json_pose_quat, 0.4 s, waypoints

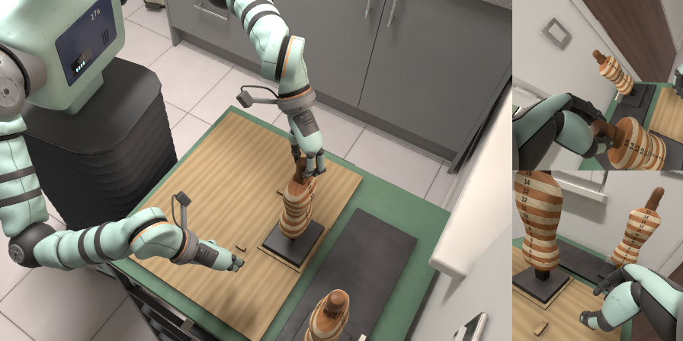R 560 -260 134, 7 45 -89, 99 -16 0, 18, tips 13 18 104, 13 61 105, 5 37 62. L 647 -111 305, 1 0 -100, -83 56 -1, 19, tips 13 -24 104, 20 -56 105, 5 -55 105. Base. Camera 765 -590 983, -23 52 -82, 92 40 -1
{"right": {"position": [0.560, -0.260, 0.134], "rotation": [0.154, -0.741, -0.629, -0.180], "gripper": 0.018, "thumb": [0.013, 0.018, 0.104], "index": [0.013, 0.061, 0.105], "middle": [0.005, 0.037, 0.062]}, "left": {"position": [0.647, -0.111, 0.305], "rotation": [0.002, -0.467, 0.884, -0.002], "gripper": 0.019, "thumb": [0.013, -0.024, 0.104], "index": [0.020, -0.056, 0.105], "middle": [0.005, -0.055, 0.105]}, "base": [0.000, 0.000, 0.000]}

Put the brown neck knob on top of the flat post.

{"right": {"index": [0.013, 0.060, 0.105]}, "left": {"rotation": [0.002, -0.467, 0.884, -0.001], "gripper": 0.030, "thumb": [0.013, -0.016, 0.104], "index": [0.020, -0.063, 0.105], "middle": [0.005, -0.062, 0.105]}, "base": [0.000, 0.000, 0.001]}
